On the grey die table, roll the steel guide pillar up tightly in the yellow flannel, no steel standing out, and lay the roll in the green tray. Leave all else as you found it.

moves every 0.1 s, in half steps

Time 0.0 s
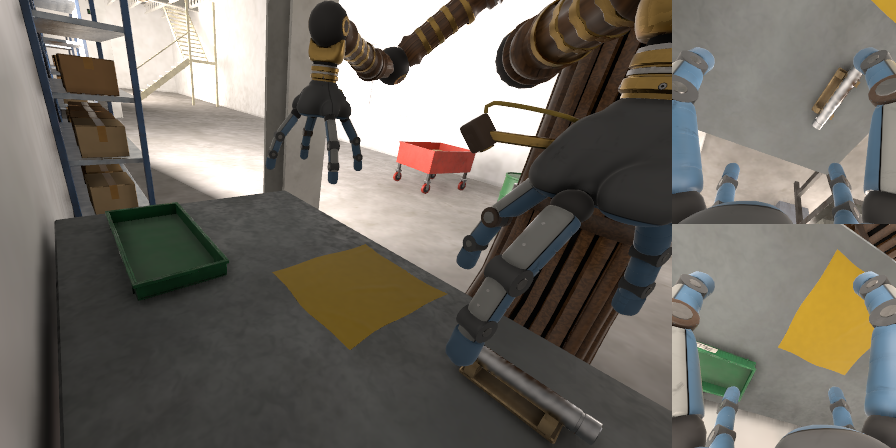C524 R490539426500600500537500407196t500390679i609500679m500609679r391500679e541475518 L552539300500600500463500593195t500610679i610500679m500390679r390500679e583474400

R503498499 L503498499
B501497502
B504489507
L502500501 B508479515
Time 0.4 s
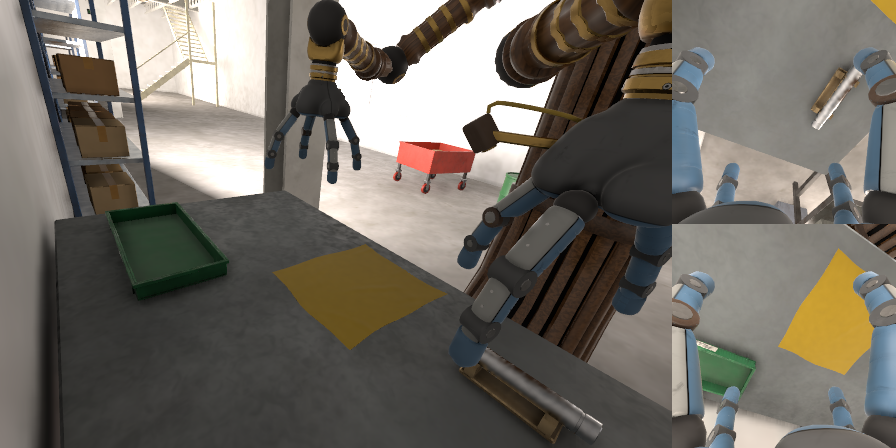C524 R489539425500600500538500408196t500390679i609500679m500609679r391500679e539475518 L553539300500600500461500592195t500610679i610500679m500390679r390500679e581474400

B513469522
B516460527
B519453532
B522448536
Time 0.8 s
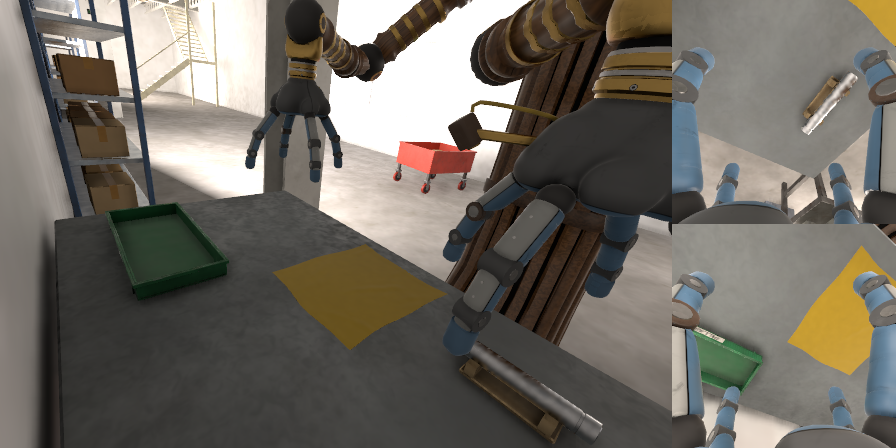C524 R477539425500600500546500411196t500390679i609500679m500609679r391500679e521475521 L551539305500600500453500588195t500610679i610500679m500390679r390500679e573474407

B523445538
B523444539
B523445538
B522448536
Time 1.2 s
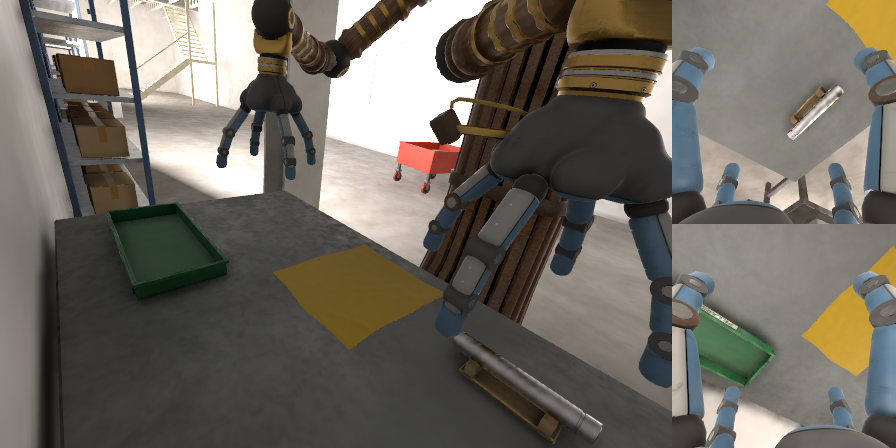C524 R461539422500600500556500417196t500390679i609500679m500609679r391500679e494475522 L549539312500600500443500582195t500610679i610500679m500390679r390500679e559474415

B520453533
B517460528
B513468522
B508477516
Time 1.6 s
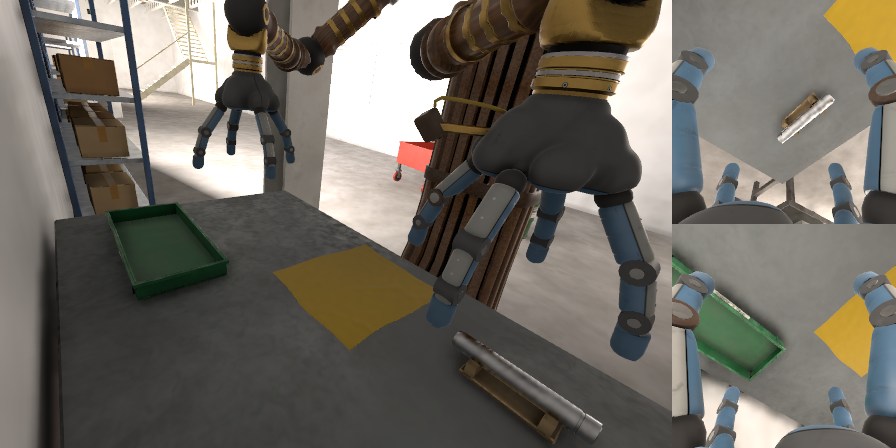C524 R451540419501600500563500422196t500390679i609500679m500609679r391500679e474475521 L547539317500600500437501578195t500610679i610500679m500390679r390500679e548474420

B504488509
hold
hold
hold
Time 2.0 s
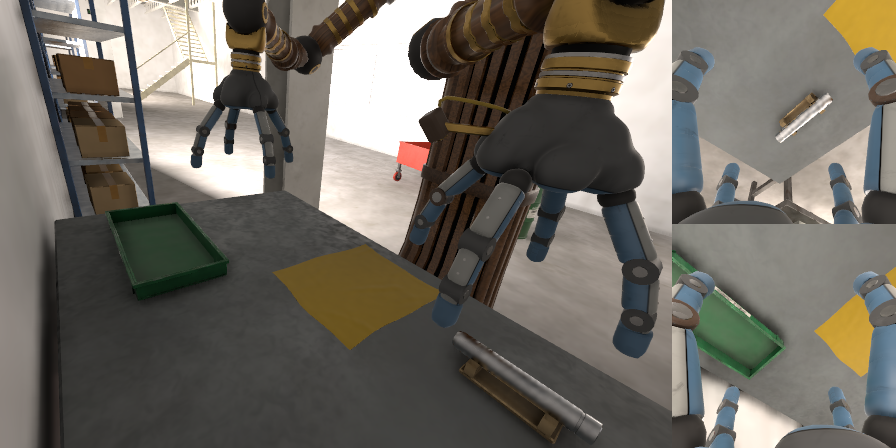C524 R451539418500600500564500423196t500390679i609500679m500609679r391500679e471475521 L548539317500600500436500577195t500610679i610500679m500390679r390500679e546474421

hold
hold
hold
hold
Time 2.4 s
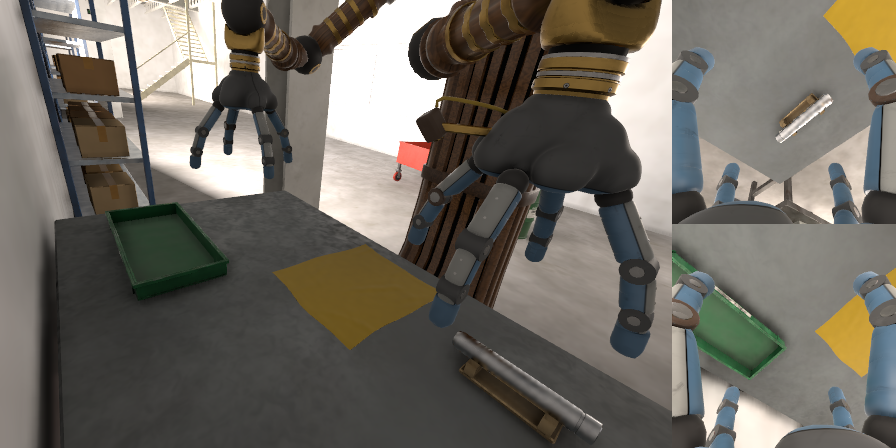C524 R450540419500600500563500423196t500390679i609500679m500609679r391500679e471475521 L547539317500600500436500577195t500610679i610500679m500390679r390500679e546474421

hold
hold
R527510512500492500500t500503500i498500500m500498500r502500500 Lt500497500i497500500m500503500r503500500
R551524528500482500500t500508500i492500500m500492500r508500500 Lt500492500i492500500m500509500r509500500
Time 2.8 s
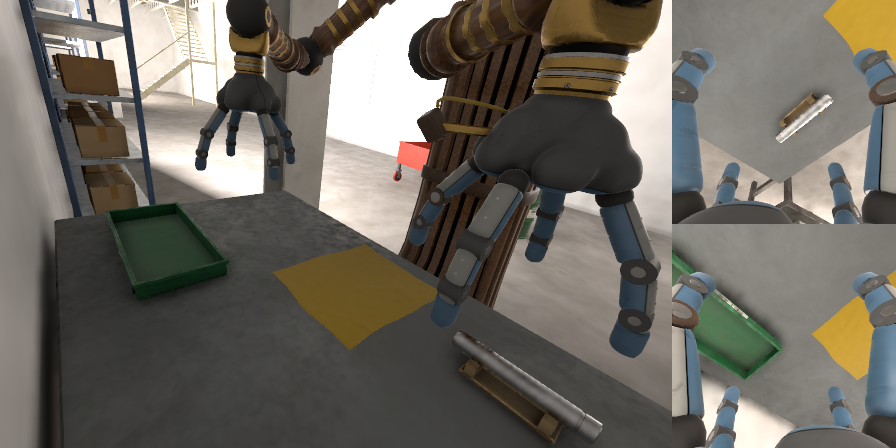C524 R454541421500600500567500426196t500393679i608500679m500608679r392500679e471476522 L548539317500600500436500577195t500608679i608500679m500393679r392500679e546474421

R568534539500476500500t500512500i488500500m500488500r512500500 Lt500488500i488500500m500512500r512500500
R576538543500474500500t500510500i489500500m500489500r511500500 Lt500490500i489500500m500511500r511500500
R577540544500474500500t500507500i489500500m500489500r511500500 Lt500492500i489500500m500511500r511500500
R578540543501472501500t500505500i489500500m500489500r511500500e520512539 Lt500495500i489500500m500511500r511500500
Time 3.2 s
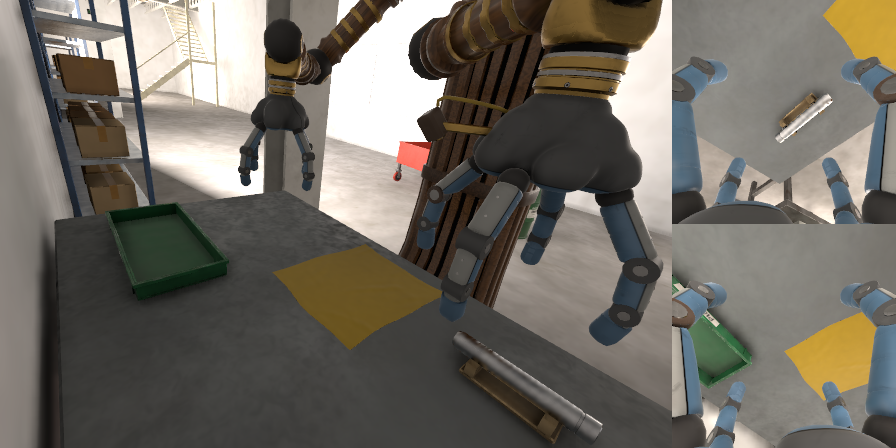C524 R467549429500600499578500438171t500405679i595500679m500595679r405500679e479482533 L548539317500600500436500577170t500595679i594500679m500406679r406500679e546474421

R577540541503472500500t500505500i489500500m500489500r511500500e515506537 Lt500495500i489500500m500511500r511500500
R577540541501474499500t500506500i489500500m500489500r511500500e515504537 Lt500494500i489500500m500511500r511500500
R578540543501474499500t500507500i489500500m500489500r511500500e515504537 Lt500493500i489500500m500511500r511500500
R577540544501472499500t500508500i489500500m500489500r511500500 Lt500492500i489500500m500511500r511500500
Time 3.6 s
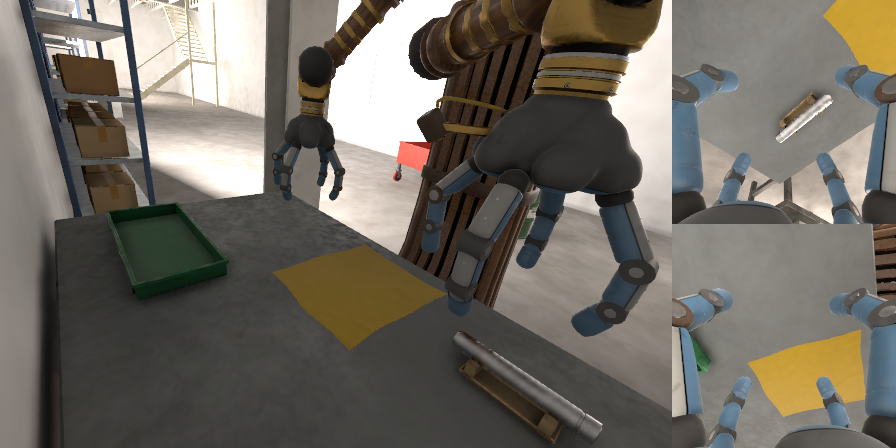C524 R486559439499600500591500458146t500413679i579500679m500579679r421500679e482483542 L548539317500600500436500577145t500586679i579500679m500421679r421500679e546474421

R577540544501472499500t500509500i489500500m500489500r511500500 Lt500491500i488500500m500512500r512500500
R576540543501474499500t500509500i489500500m500489500r511500500 Lt500491500i488500500m500512500r512500500
R577538541501474499500t500509500i488500500m500488500r512500500 Lt500491500i488500500m500512500r512500500
R577538541501474499500t500509500i488500500m500488500r512500500 Lt500491500i488500500m500512500r512500500
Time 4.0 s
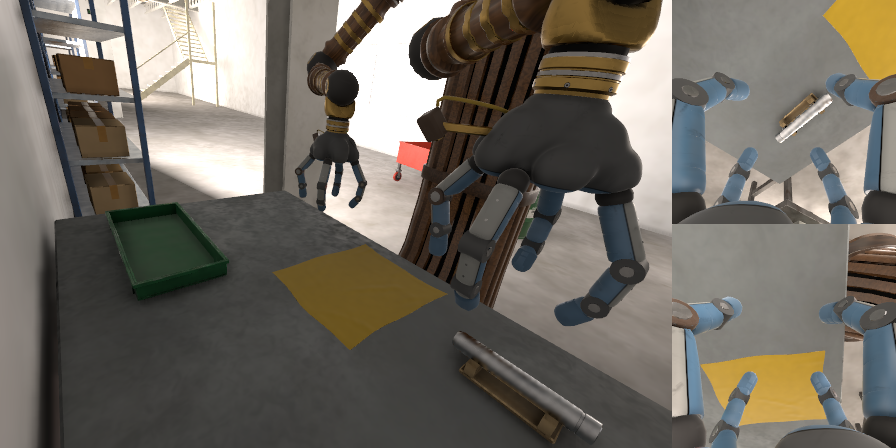C524 R502568449499600500597501478121t500425679i565500679m500565679r435500679e483482549 L548539317500600500436500577119t500575679i565500679m500436679r436500679e546474421

R570534537500476500500t500509500i488500500m500488500r512500500e503496514 Lt500491500i488500500m500512500r512500500
R558530532500480500500t500511500i487500500m500487500r513500500e504500510 Lt500489500i488500500m500512500r512500500
R536516518501488499500t500512500i487500500m500487500r513500500 Lt500488500i487500500m500513500r513500500
R513504507t500512500i487500500m500487500r513500500 Lt500488500i487500500m500512500r512500500
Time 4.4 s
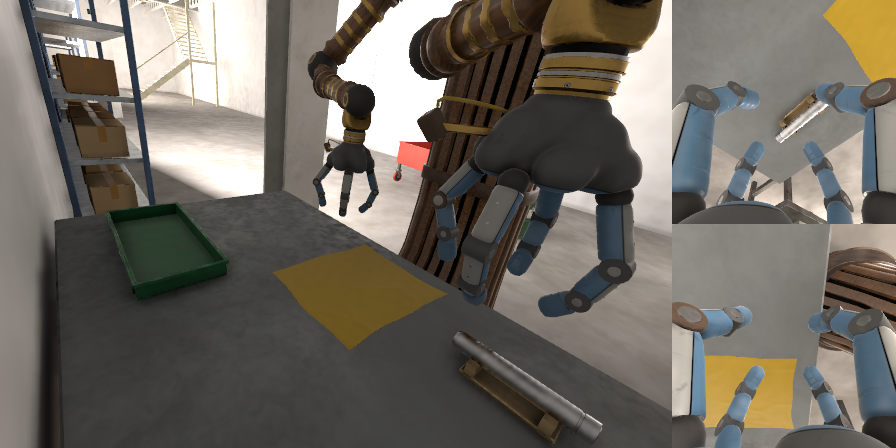C524 R512573454499600500600501490091t500439679i550500679m500550679r450500679e483481552 L548539317500600500436500577090t500561679i550500679m500451679r451500679e546474421

Rt500513500i489500500m500489500r511500500 Lt500487500i494500500m500506500r506500500
Rt500513499i494500499m500494499r506500499 Lt500487500i495500500m500505500r505500500
Rt500513499i496500499m500496499r504500499 Li498500500m500501500r501500500
Rt500503499i494500498m500494498r506500498 Lt500495498i489500497m500511497r511500497
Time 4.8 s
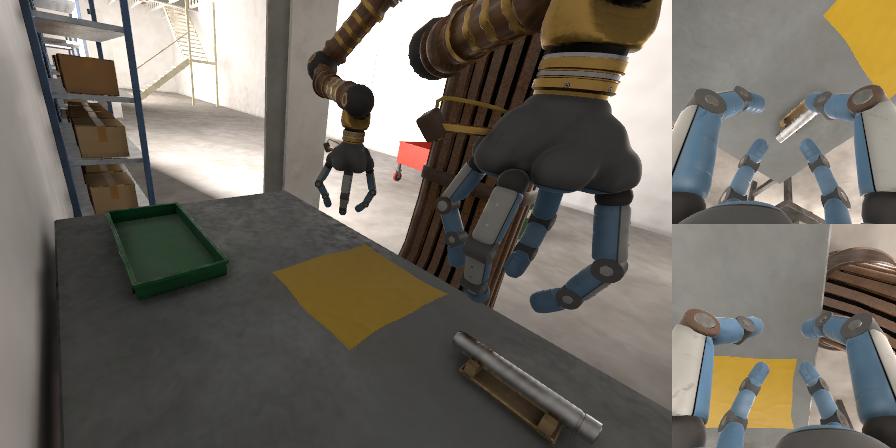C524 R512573454500600500599500490067t500455678i541500679m500541679r459500679e483481552 L548539317500600500436500577070t500546679i543500679m500456679r456500679e546474421

R504498499t500507497i485500495m500485495r515500495 L504498501t500497500i499500500m500501500r501500500
R506496500t500503501i500500501m500500501r500500501 Lt500495499i495500498m500505498r505500498
Rt500502501 L506498500t500489497i489500496m500511496r511500496
Rt500501502 Lt500499501i503500501m500497501r497500501
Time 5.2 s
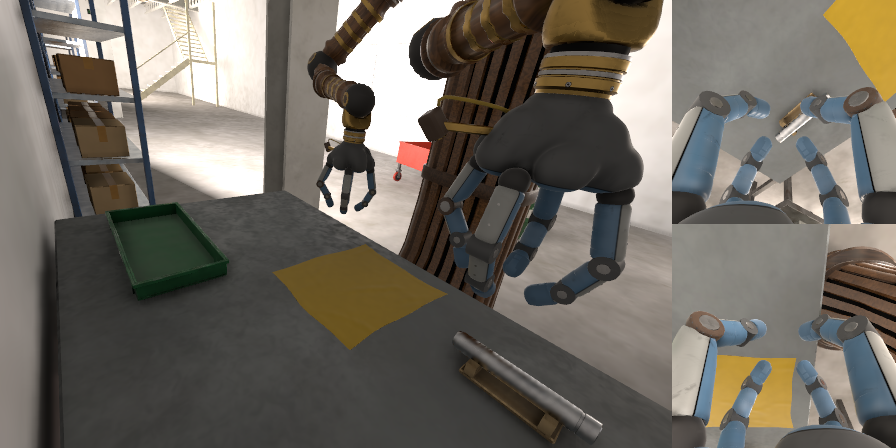C524 R512573454500600500599500490061t500458679i538500679m500538679r462500679e483481552 L548539317500600500436500577052t500538677i533500676m500466676r466500676e546474421

Lt500503501i507500502
Ri501500500m500501500r499500500
Rt500501500
L503500497
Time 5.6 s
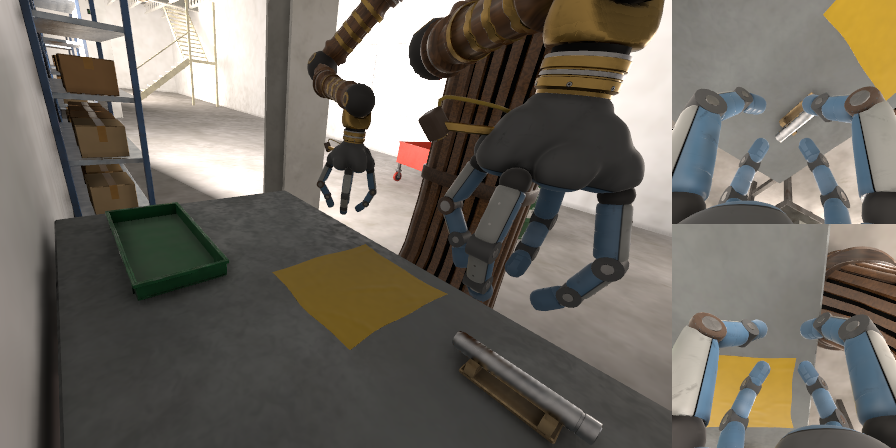C524 R512573454500600500599500490061t500460679i540500679m500540679r460500679e483481551 L548539317500600500436500577065t500543679i542500679m500458679r458500679e546474421

L507502493497498500500
L510504487497496500500e511512491
L513508484497494500500e520518486
L515510479497492500500e521520484
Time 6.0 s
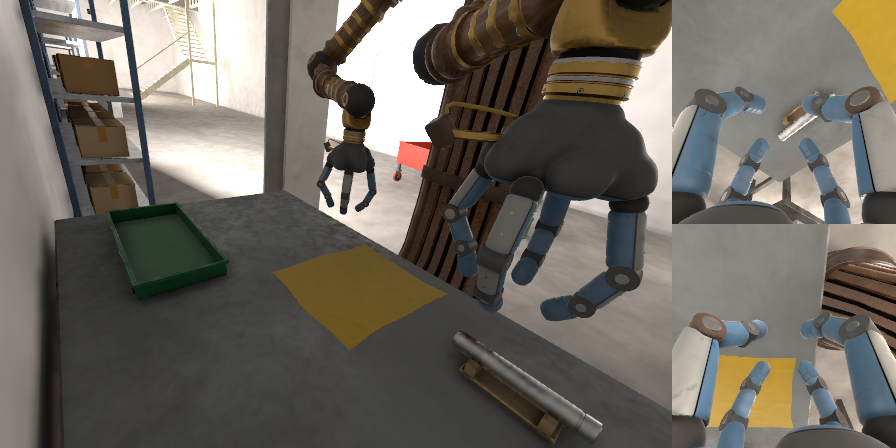C524 R512573454500600500599500490061t500460679i540500679m500540679r460500679e483481552 L550540314501600498434502575065t500543678i542500679m500458679r458500679e549476420

L518512476494490500500e525522483
L522516474494488500500e531528483
L525518471494488500500e537530483
L528522471493488502500e541532481
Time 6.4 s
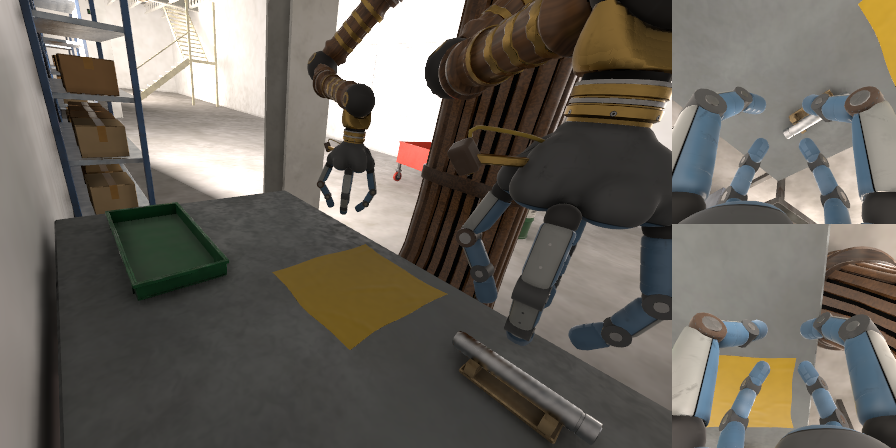C524 R512573454500600500599500490061t500460679i540500679m500540679r460500679e483481552 L554543309502600495428505569065t500543678i543500679m500458679r458500679e555482416

L529524473493486502500e546534481
L534528474494484500500e552538481
L538532475494484500500e556538482
L541536478496484501500e561538484
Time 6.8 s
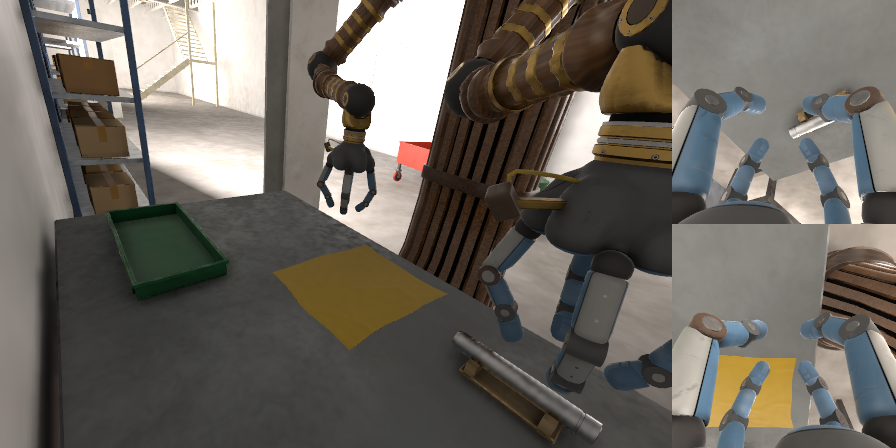C524 R512573454500600500599500490061t500460679i540500679m500540679r460500679e483481552 L561551302503599491420508559066t500543678i543500679m500458679r458500679e566490412

L541534481496482501500e563536484
L542530482494480503500e568534485
L544524484494480503500e572534486
L542518488494480503500e573532488
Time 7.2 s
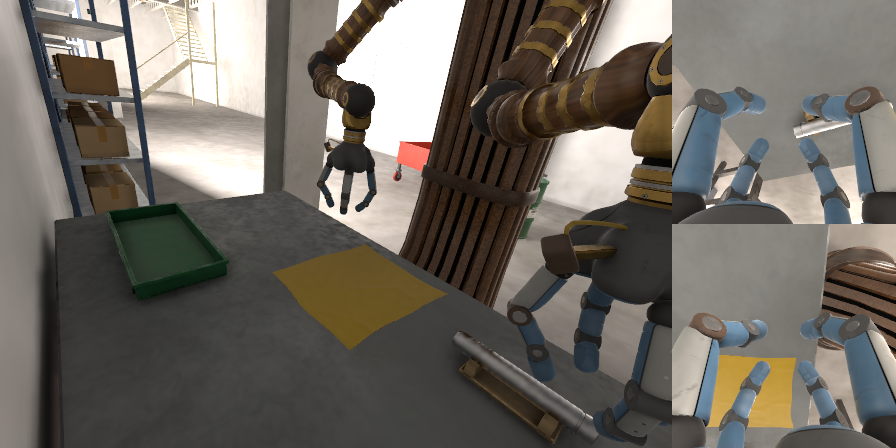C524 R512573454500600500599500490061t500460679i540500679m500540679r460500679e483481551 L570557298505599488412510546066t500543678i543500679m500458679r458500679e581498409

L540516494494480503500e573530491
L534514502496480504500e575526495
L530512512499480504500e572524498
L524510521500482506500e568520502
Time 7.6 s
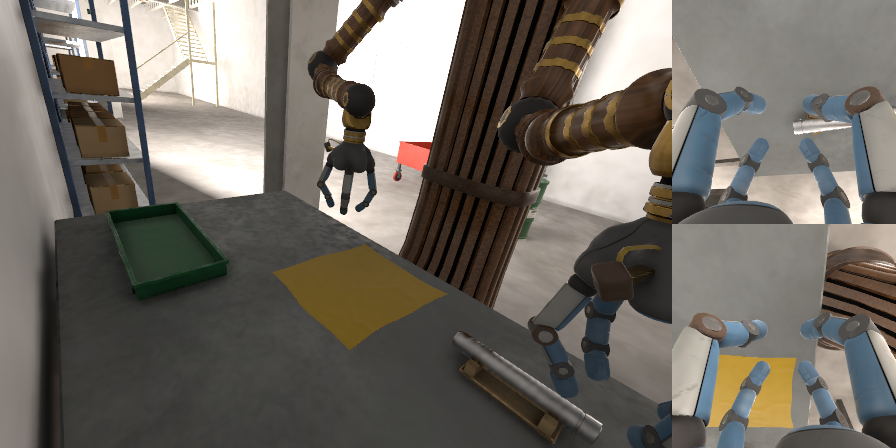C524 R512573454500600500599500490061t500460679i540500679m500540679r460500679e483481551 L577560299505599487405509531066t500543678i543500679m500458679r458500679e597504408

L519510527500484506500e562516505
L512510534501486504500e555514509
L506512540504488504500e548512511
L505514544506488506500e544510512
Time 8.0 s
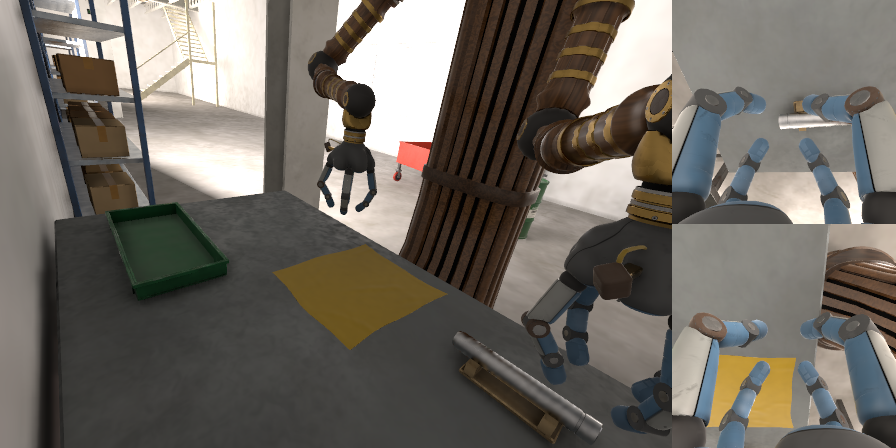C524 R512573454500600500599500490061t500460679i540500679m500540679r460500679e483481551 L578563307503599489402505521066t500543678i543500679m500458679r458500679e611507411

L503516548507488504500e541506515
L503516551507490504500e537506516
L502516549509492503500e530504518
L501516548509492503500
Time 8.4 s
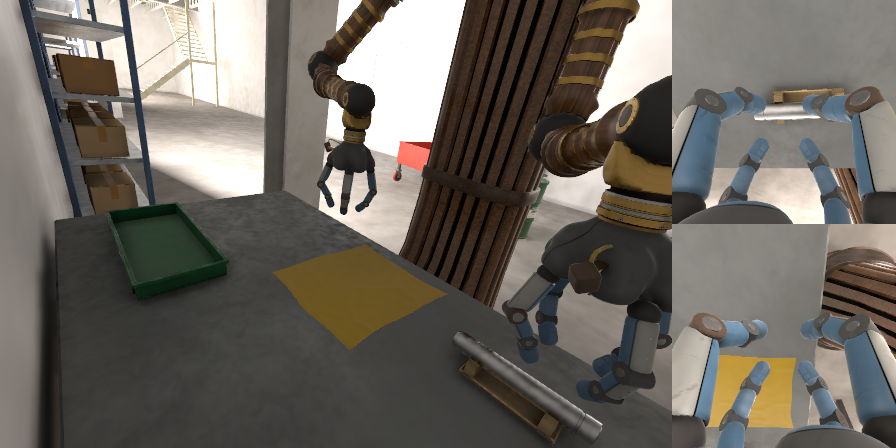C524 R512573454500600500599500490061t500460679i540500679m500540679r460500679e483481551 L579566317502600494401503515066t500543678i543500679m500458679r458500679e620509415

L499514544509492503500
L499512541509494503500
L499508533506496503500
L502506524504496501500
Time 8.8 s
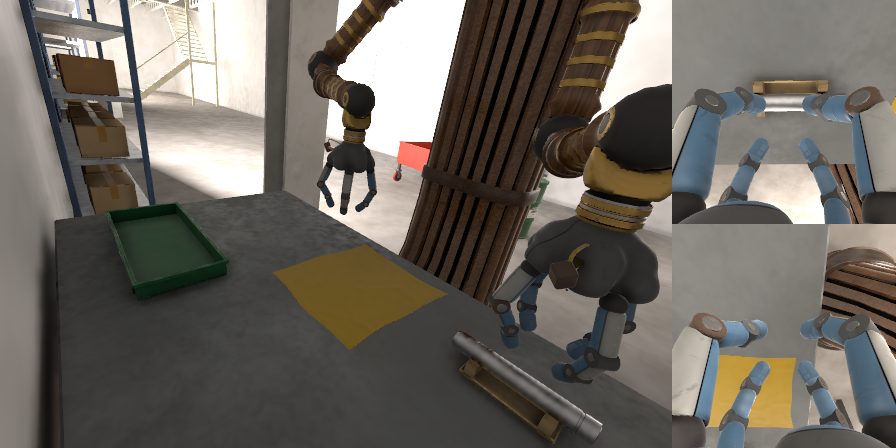C524 R512573454500600500599500490061t500460679i540500679m500540679r460500679e483481551 L578569326500600499400500510066t500543678i543500679m500458679r458500679e625509419

L502504516
hold
hold
hold
hold
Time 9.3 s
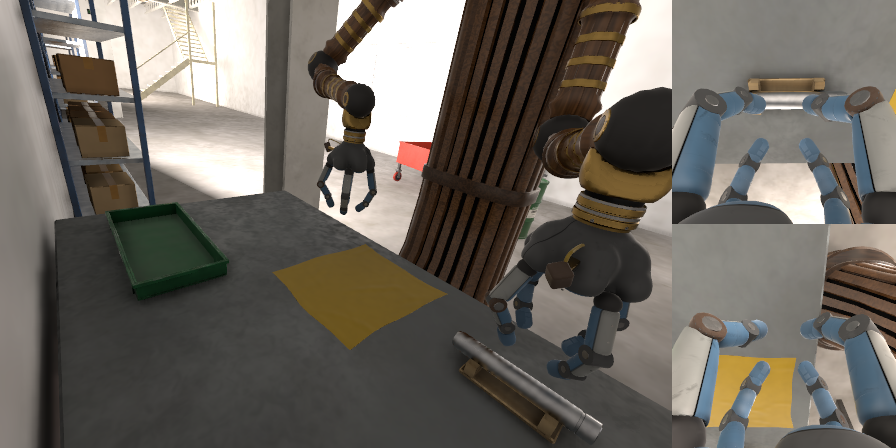C524 R512573454500600500599500490061t500460679i540500679m500540679r460500679e483481551 L578570327500600500400500509066t500543678i543500679m500458679r458500679e625509420

L501530499
L500560497
L501568499
L501562499
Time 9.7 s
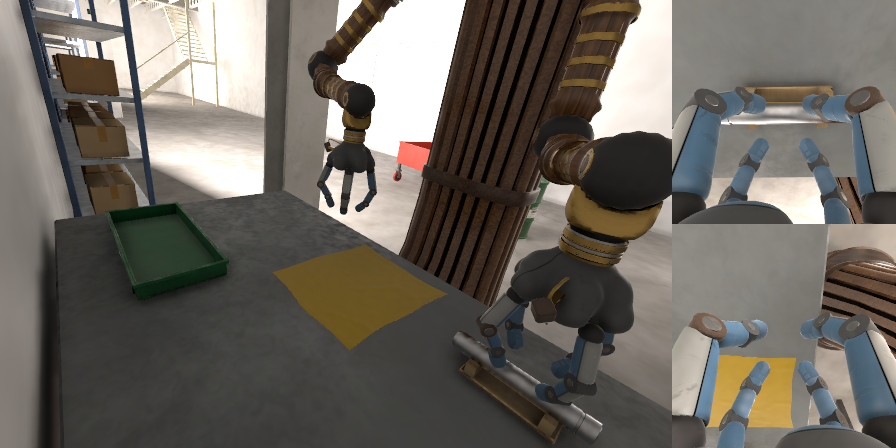C524 R512573454500600500599500490061t500460679i540500679m500540679r460500679e483481551 L578580327500600500400500509066t500543678i543500679m500458679r458500679e625509419

L501556499
L501546501
L501526501
L501508501
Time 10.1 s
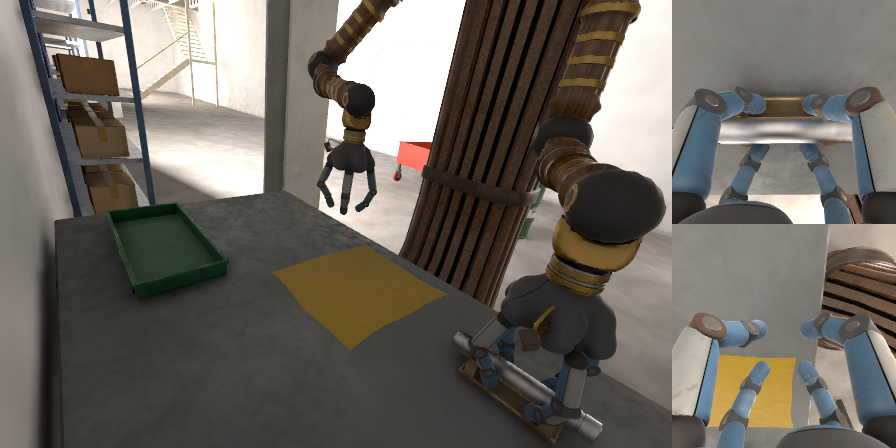C524 R512573454500600500599500490061t500460679i540500679m500540679r460500679e483481551 L578590326500600500400500509065t500543678i543500679m499458679r458500679e624509419

hold
Lm501499500
hold
hold
Lm502499500
L500500500
Lm502498500
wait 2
Lt500496500i496500500m501504500r505500500
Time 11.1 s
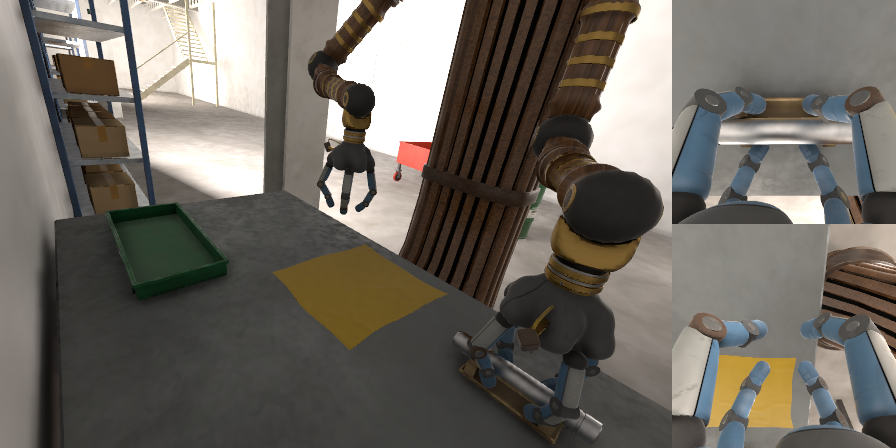C524 R512573454500600500599500490061t500460679i540500679m500540679r460500679e483481551 L577590326500600500400500509066t500543679i543500679m499457678r458500679e625509419

hold
Lt500496500i495500500r505500500
Lt500496500i495500500m500504500r506500500
L501498501t500496500i495500500m500504500r505500500
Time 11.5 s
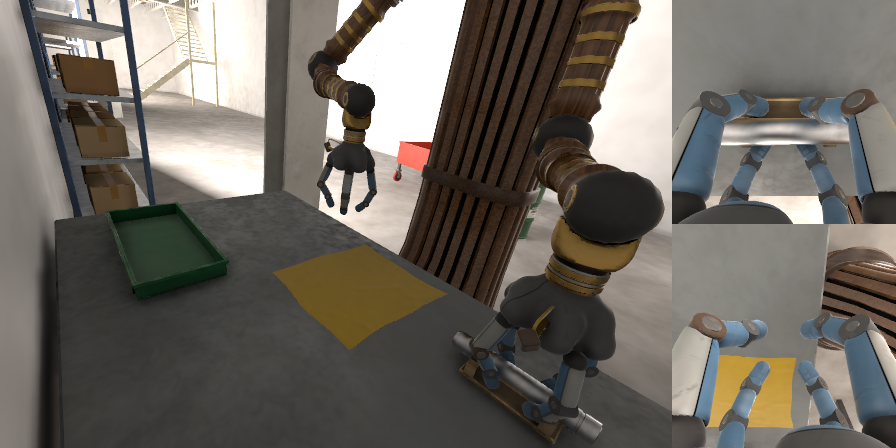C524 R512573454500600500599500490061t500460679i540500679m500540679r460500679e483481551 L578590326500600500400500509058t500539678i538500679m500461678r463500679e624509419

Lt500496500i495500500m500504500r506500499
Lt500496500i495500500m500504500r501500499
Lt500496500i495500500m500504500
Lt500496500i495500500m500499500
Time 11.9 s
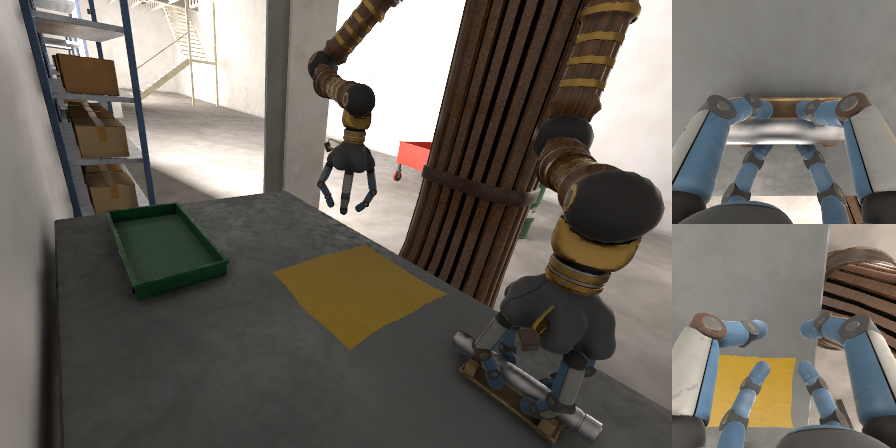C524 R512573454500600500599500490061t500460679i540500679m500540679r460500679e483481551 L578590326500600500400500509048t500532679i531500679m499465679r465500679e625509419

Lt500498499i495500498m501505498r507500498
Lt500493496i488500494m501514494r516501494
Lt500488494i481499490m501522490r523501490
L501484501t500487494i481498490
L501460501m503517492r518503491
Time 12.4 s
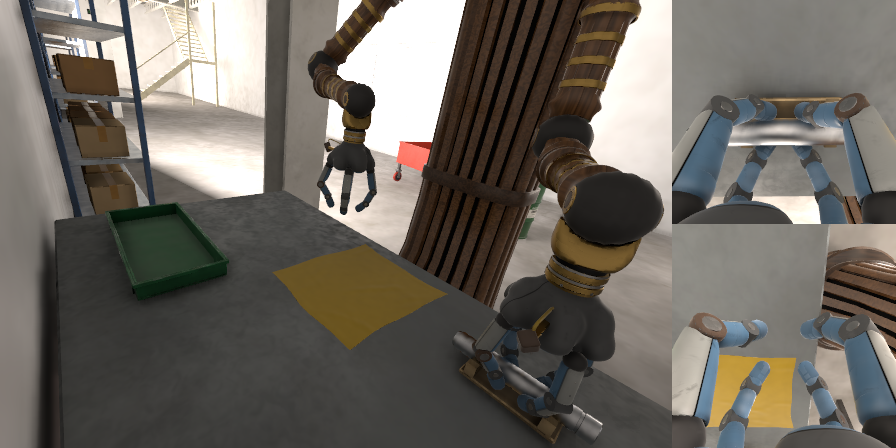C524 R512573454500600500599500490061t500460679i540500679m500540679r460500679e483481551 L578590326500600500400500509040t500530677i527503677m497471677r472497677e625509419

L500440500t500488494i484495491r517505491
L501426501m505514493r517507492
L501440501i484494492r517508491
L500468503
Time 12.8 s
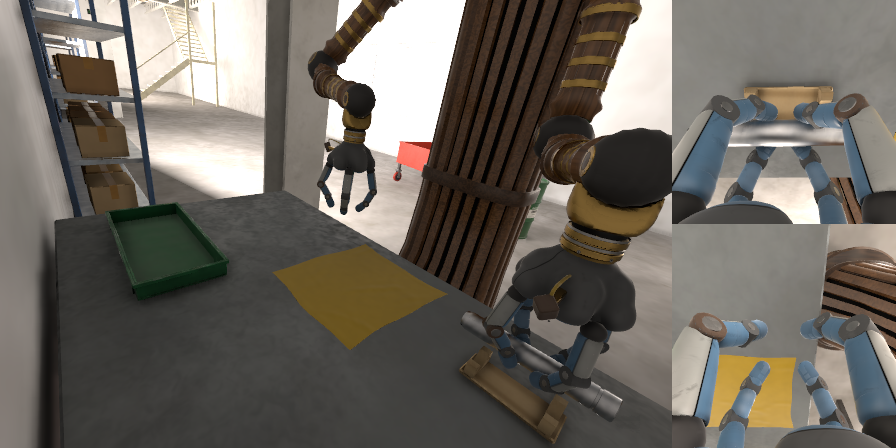C524 R512573454500600500599500490061t500460679i540500679m500540679r460500679e483481551 L578579326500600499400500509038t500529677i527503677m497471677r472496677e626509420

hold
R500500500 Li485493492m506514493r517509491
hold
L493490516i485492492m507514493r517511491
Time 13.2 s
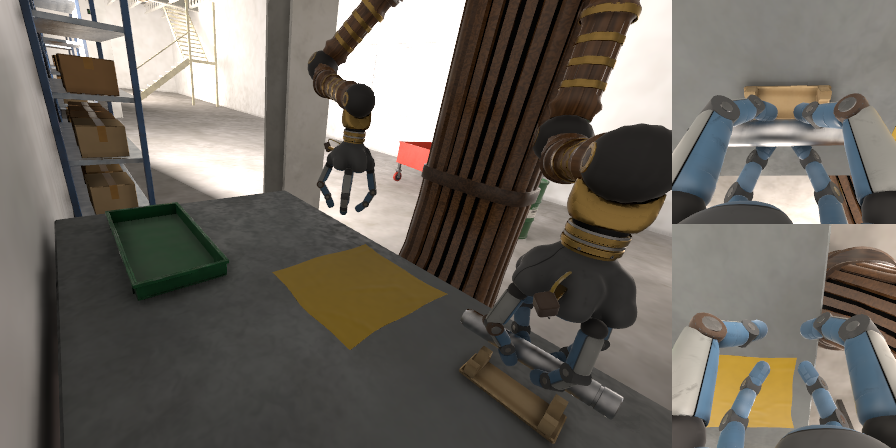C524 R512573454500600500599500490061t500460679i540500679m500540679r460500679e483481551 L578578326500600500400500509038t500530677i527503677m497471677r472497677e625509419

L478492543
L464494568
L460494581
L456494585i485491492m508514493r517512491
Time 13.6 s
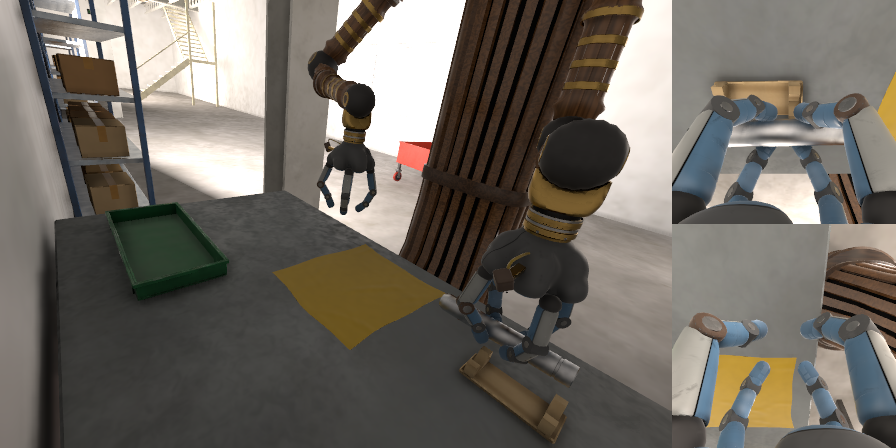C524 R512573454500600500599500490061t500460679i540500679m500540679r460500679e483481551 L571578339501600499400501509038t500530677i527503677m497471677r472497677e631509424

L454496584
L454496584i485490492m509514493r517513491e513500521
L457496584
L457494584r517514490
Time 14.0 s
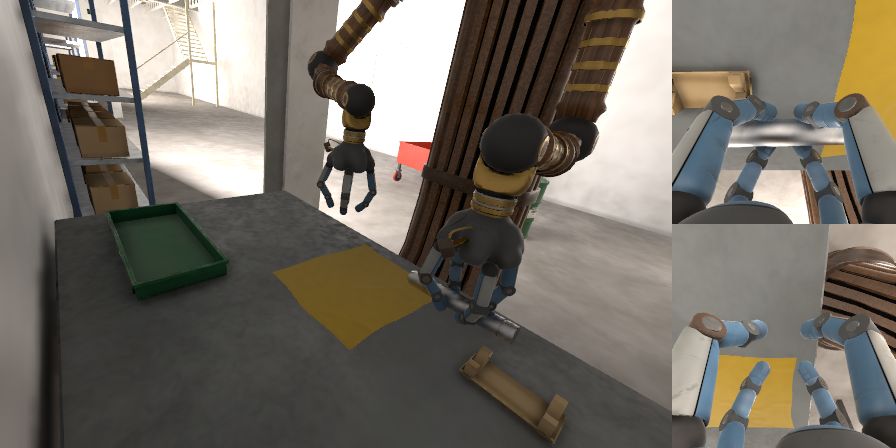C524 R512573454500600500599500490061t500460679i540500679m500540679r460500679e483481551 L561579357501600499400501509038t500530677i527502677m497471677r472498677e636509429

L456494585
L454494584i485489492m510514493
L456494583
L456494583
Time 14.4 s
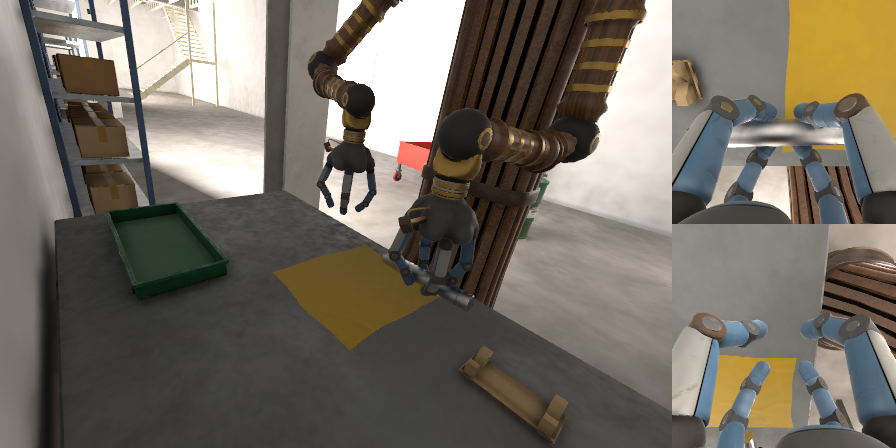C524 R512573454500600500599500490061t500460679i540500679m500540679r460500679e483481551 L550580375501600499400501509039t500530677i527502677m497472677r472498677e638509431

L457496584t499488494m511514493
L457496584
L457496581
L461502574t499488494i485488492m512514493
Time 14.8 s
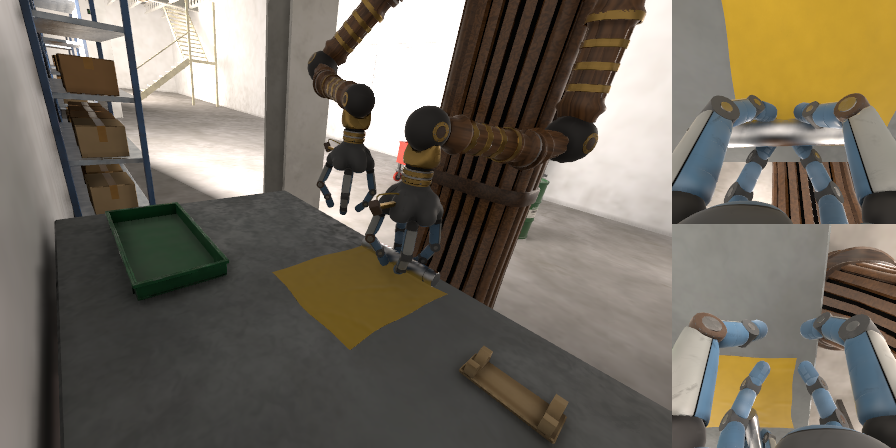C524 R512573454500600500599500490061t500460679i540500679m500540679r460500679e483481551 L540581393501600499400501509038t500530677i527502677m497471677r472498677e637509431

L467514563
L478528543
L492536520
L501536504t499488494i485487492m513514493
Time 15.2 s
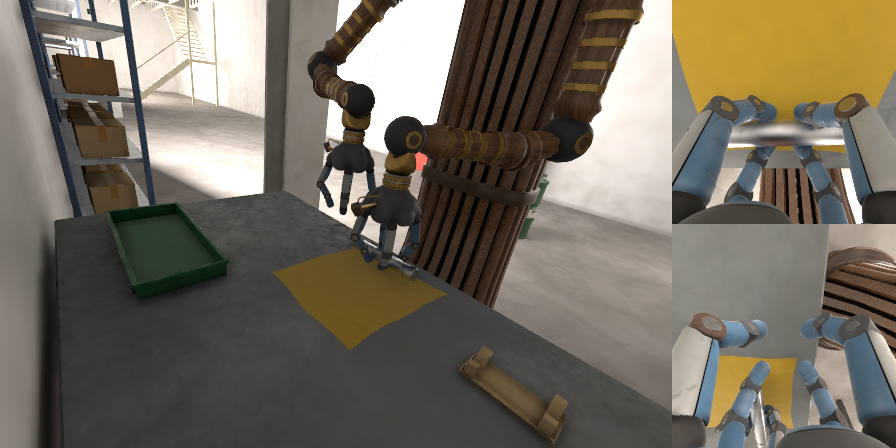C524 R512573454500600500599500490061t500460679i540500679m500540679r460500679e483481551 L535588403501600499400501509039t500530677i527502677m497471677r472498677e635509431

L504530499
L504516499
L503502500
hold
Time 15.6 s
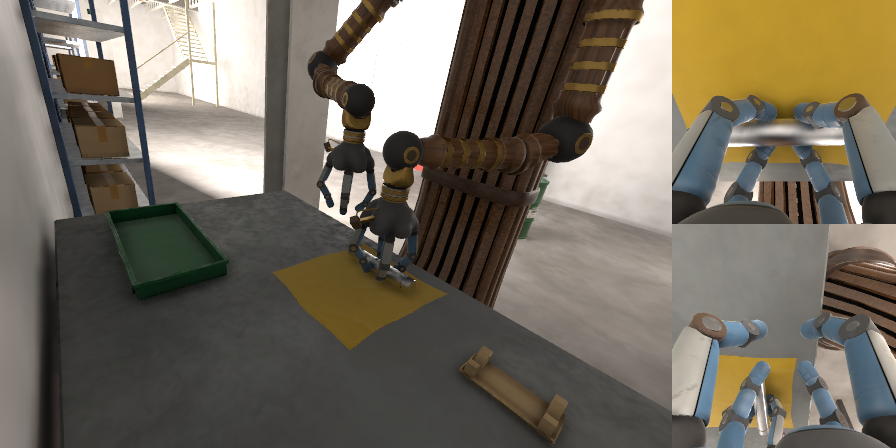C524 R512573454500600500599500490061t500460679i540500679m500540679r460500679e483481551 L535594403501600500400501509039t500530677i527502677m498471677r472498677e634509431

hold
L501498499t500494497i492496496m504507497r509504496
Lt500501500i499500500m500501500r501500500
L503494500i501500500m500499500r499500500
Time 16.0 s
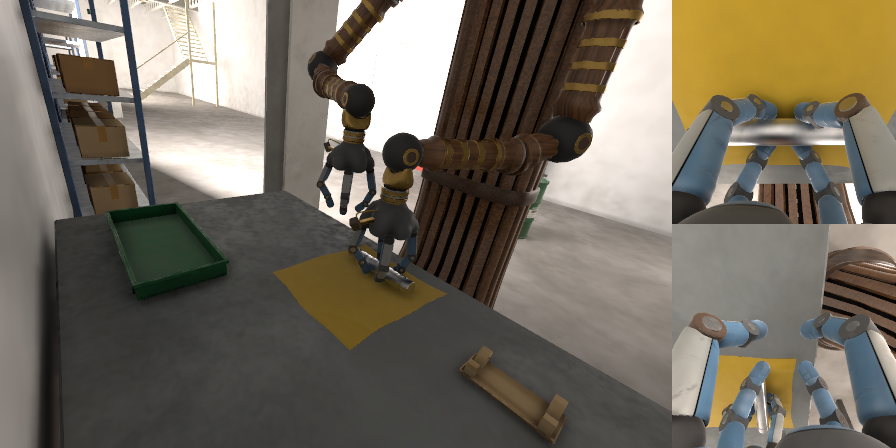C524 R512573454500600500599500490061t500460679i540500679m500540679r460500679e483481551 L535594403500600500400500509040t500530677i528503677m497471677r471496678e634509431

Lt500502500i502499500m501499500r499501500
Lt500501499i501498499m501499499r499502499
Lt500502499i502498499m501498499r499502499
Lt500506500i508497500m502493500r492503500
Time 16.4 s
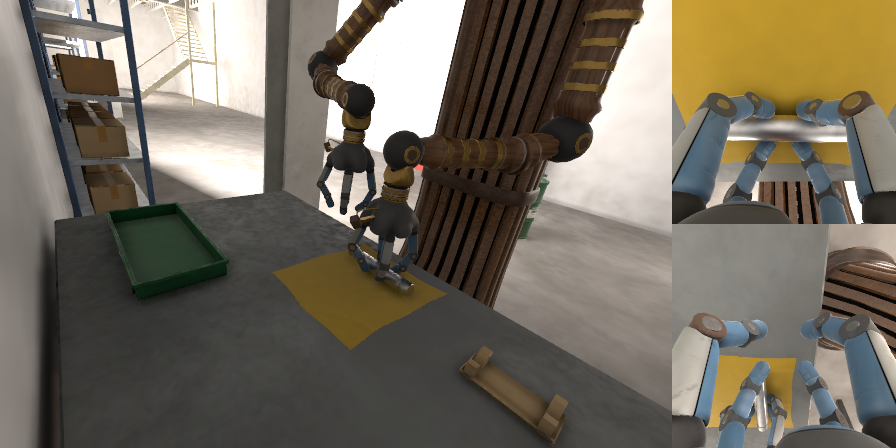C524 R512573454500600500599500490061t500460679i540500679m500540679r460500679e483481551 L535593403500600500400500509047t500534677i532503677m497467677r467496678e634509431

Lt500508501i510496501m503491501r491504500
Lt500505501i510497501m502494501r491504500
Li504499501m501497501r497502501
R511502494 L503486500t500500501m501499501r500500501
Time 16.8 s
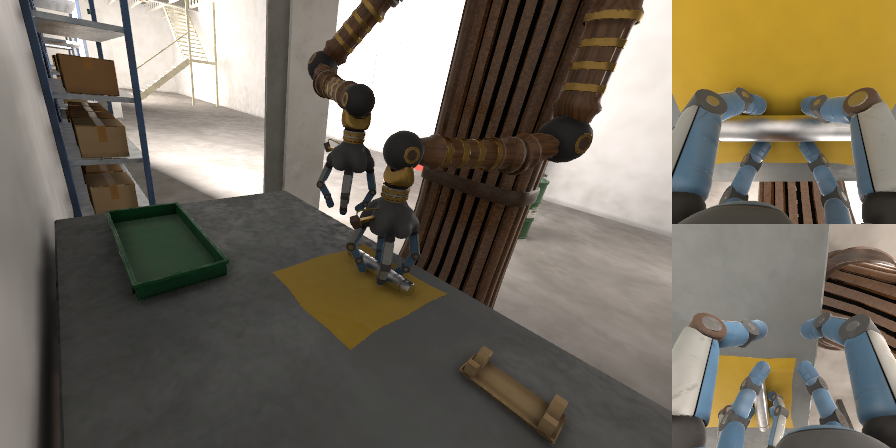C524 R512573454500600500599500490061t500460679i540500679m500540679r460500679e483481551 L535593403500600500400500509061t500541678i542500679m499460678r459500678e634509431

R528506483 L503464500
R543510473 L510448498i499500500
R550512465e526532464 L520446497
R552514464e531534463 L541460495
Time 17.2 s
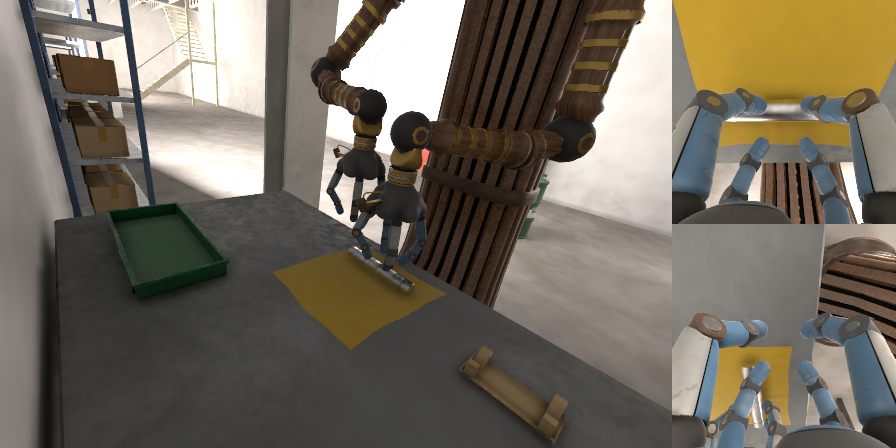C524 R521576448500600500599500490061t500460679i540500679m500540679r460500679e487486545 L537583403500600500400500509061t500541679i541500679m500460679r460500679e637509432

R553514465e529530461 L566482492e552494509
R553514465e529528461 L583496489
R555514464e532528461 L586500489
R550516465e533528463 L585502488500502500500
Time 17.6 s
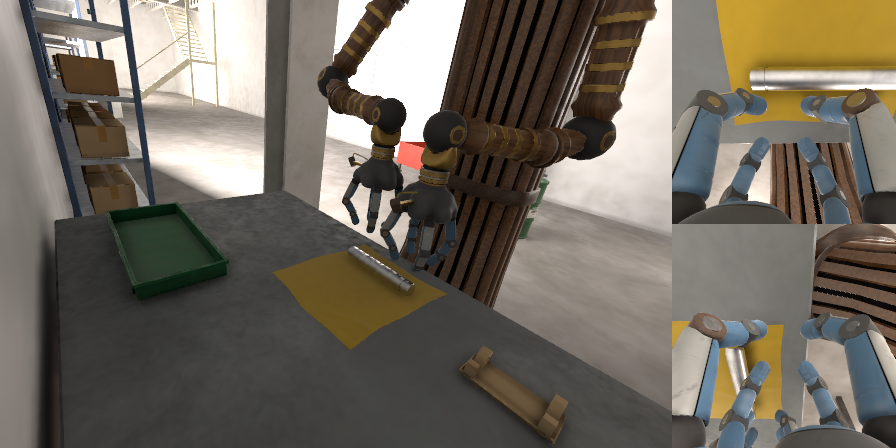C524 R532580440500600501599500490061t500460679i540500679m500540679r460500679e494492536 L555582400500600500400500509061t500540679i541500679m500460679r460500679e651507436

R546518467e536526466 L583502489
R538524475 L571510491
R521530487 L547528495
R510528496 L525530497
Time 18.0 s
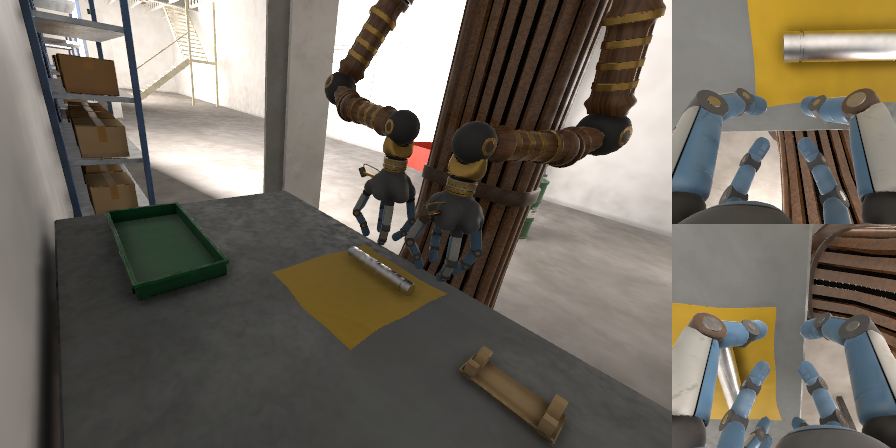C524 R539585436500600501599500490061t500460679i540500679m500540679r460500679e500497530 L568586399500600500401500510061t500540679i541500679m500460679r460500679e662504440

L510516498
hold
hold
hold
hold
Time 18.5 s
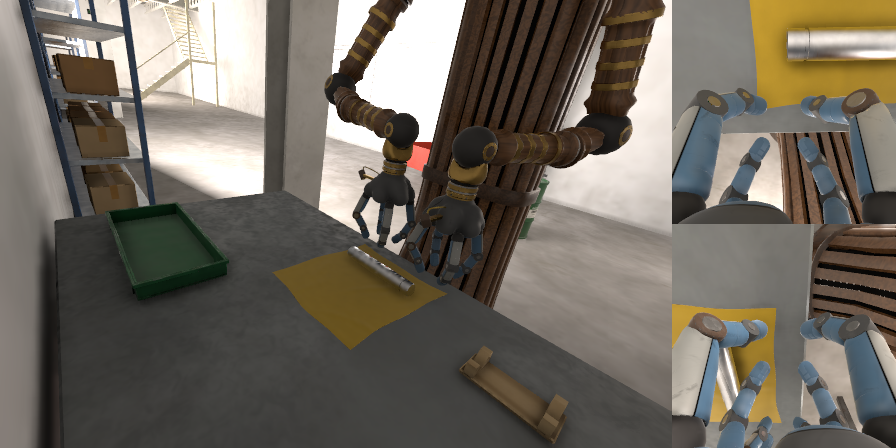C524 R539586436500600500599500490061t500460679i540500679m500540679r460500679e500497530 L568587398500600500400500510061t500540679i541500679m500460679r460500679e663503440

R497512497 L497512500
R493524493 L494524497
R494528494 L496526496
R497524497 L499524499
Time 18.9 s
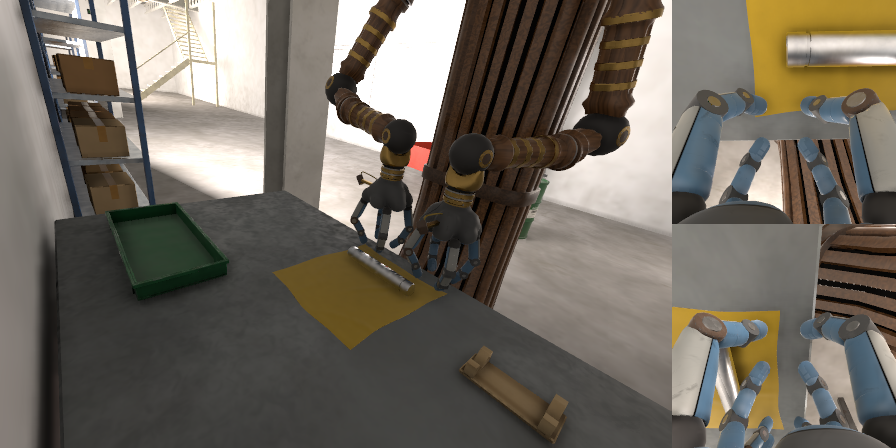C524 R538590434500600501599500490061t500460679i540500679m500540679r460500679e501497529 L567590398500600500400500510061t500540679i541500679m500460679r460500679e661504440

R500522500e508504500 L500522500
R501520501e509504503 L501520501
Re504502501
R501506501 L504508501
